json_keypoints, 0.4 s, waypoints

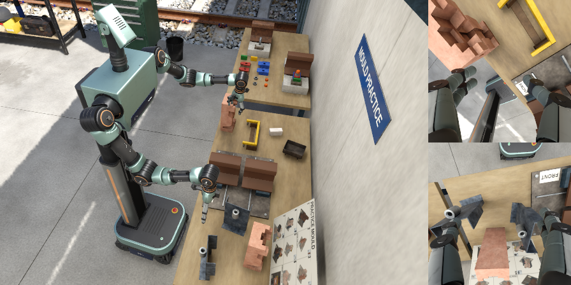R 524 -226 287, 0 0 -100, 0 100 0, 126, tips 0 -75 146, 12 74 147, -12 74 147. L 452 507 269, -12 10 -99, 80 -59 -16, 78, tips 0 49 146, 12 -46 147, -12 -46 147. Base. Camera 736 -901 1469, -19 66 -73, 95 31 2
{"right": {"points": [524.1, -225.9, 407.2, 524.0, -299.1, 287.2, 524.0, -153.0, 287.1], "thumb": [0.0, -74.9, 145.6], "index": [11.5, 73.7, 146.7], "middle": [-11.5, 73.7, 146.7]}, "left": {"points": [466.8, 494.7, 388.0, 491.2, 478.0, 261.8, 413.5, 535.3, 277.1], "thumb": [0.0, 48.5, 145.6], "index": [11.5, -46.3, 146.7], "middle": [-11.5, -46.3, 146.7]}, "base": [0.0, 0.0, 0.000]}

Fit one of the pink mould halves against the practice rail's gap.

{"right": {"points": [523.9, -225.8, 407.3, 523.9, -299.1, 287.4, 523.9, -153.0, 287.1]}, "left": {"points": [431.4, 584.3, 390.0, 447.3, 583.1, 260.9, 351.8, 597.1, 288.0], "thumb": [0.0, 49.4, 145.2], "index": [11.5, -48.2, 146.5], "middle": [-11.5, -48.2, 146.5]}}
